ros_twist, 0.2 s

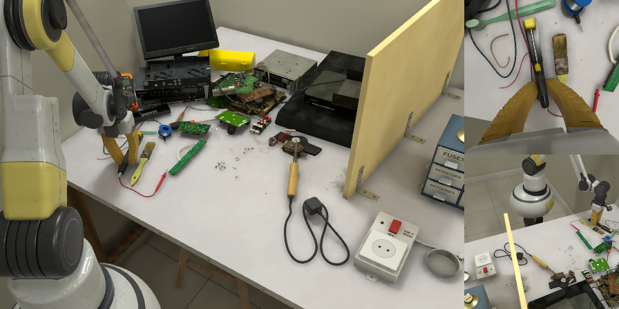R 514 -108 760, 0 0 -100, -33 -95 0, 18. Camera -512 -256 1635, 74 -12 -66, -20 -98 -4

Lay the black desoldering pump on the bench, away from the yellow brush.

twist: {linear: {x: 0.000, y: 0.000, z: 0.031}, angular: {x: 0.00, y: 0.00, z: 0.00}}
gripper: {position: 0.004}
